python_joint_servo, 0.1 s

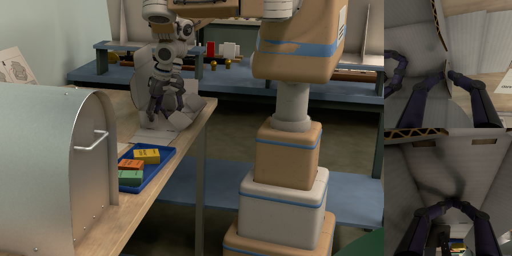R joints 80 -2 -112 58 -49 11 -28, 426 -3 15, -1 33 -94, -100 -4 0, 0, tips 0 3 141, 0 13 142. L joints 89 10 -116 90 -56 -15 80, 430 109 44, 25 -8 -96, -2 100 -9, 0, tips 0 6 144, 0 -8 146. Torso joints 538. Base. Camera -248 1589 580, 32 -89 -33, -94 -35 2
right.servo_j([1.388, -0.034, -1.952, 1.007, -0.853, 0.192, -0.497])
right.gripper.move(0.000)
right.move_thumb(0.000, 0.003, 0.141)
right.move_index(0.000, 0.013, 0.142)
left.servo_j([1.556, 0.178, -2.032, 1.571, -0.973, -0.262, 1.403])
left.gripper.move(0.000)
left.move_thumb(0.000, 0.006, 0.144)
left.move_index(0.000, -0.008, 0.146)
torso.move(0.538)
base.move(0.000, 0.000, 0.000)

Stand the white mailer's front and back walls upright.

right.servo_j([1.372, -0.041, -1.965, 0.987, -0.847, 0.191, -0.505])
right.move_thumb(0.000, 0.009, 0.138)
right.move_index(0.000, 0.000, 0.138)
left.servo_j([1.538, 0.173, -2.043, 1.542, -0.958, -0.261, 1.383])
left.move_thumb(0.000, -0.003, 0.141)
left.move_index(0.000, 0.010, 0.138)
torso.move(0.537)
